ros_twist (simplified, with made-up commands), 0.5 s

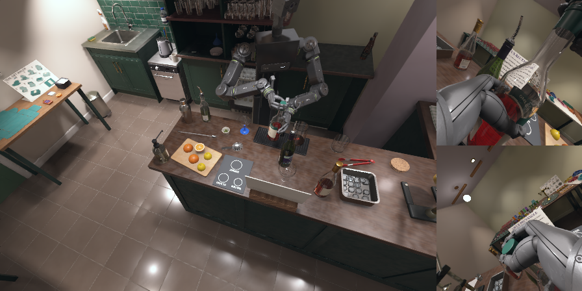R 598 -33 383, 57 82 -9, 82 -57 0, 6, tips 13 25 103, 19 45 103, 5 44 103, -9 38 48, -18 33 43. L 586 -64 214, 29 -92 -25, -95 -31 6, 71, tips 11 3 104, 17 -85 105, 3 -75 106, -11 -76 103, -23 -79 90. Base. Camera 1430 -316 1141, -61 -8 -79, 0 99 -10

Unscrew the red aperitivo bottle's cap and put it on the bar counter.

right_twist: {linear: {x: -0.010, y: 0.004, z: 0.000}, angular: {x: 0.02, y: 0.04, z: 0.61}}
right_gripper: {position: 0.000}
right_thumb: {thumb_x: 0.000, thumb_y: 0.000, thumb_z: 0.000}
right_index: {index_x: 0.000, index_y: 0.003, index_z: 0.004}
right_middle: {middle_x: 0.000, middle_y: 0.000, middle_z: 0.003}
right_ring: {ring_x: 0.000, ring_y: -0.001, ring_z: -0.003}
right_little: {little_x: -0.001, little_y: 0.002, little_z: 0.000}
left_twist: {linear: {x: 0.000, y: -0.001, z: 0.000}, angular: {x: 0.00, y: 0.00, z: 0.00}}
left_gripper: {position: 0.056}
left_thumb: {thumb_x: 0.000, thumb_y: 0.000, thumb_z: 0.000}
left_index: {index_x: 0.000, index_y: 0.000, index_z: 0.000}
left_middle: {middle_x: 0.000, middle_y: 0.000, middle_z: 0.000}
left_ring: {ring_x: 0.000, ring_y: 0.000, ring_z: 0.000}
left_little: {little_x: 0.000, little_y: 0.000, little_z: 0.000}
cmd_vel: {linear: {x: 0.000, y: 0.000}, angular: {z: 0.000}}
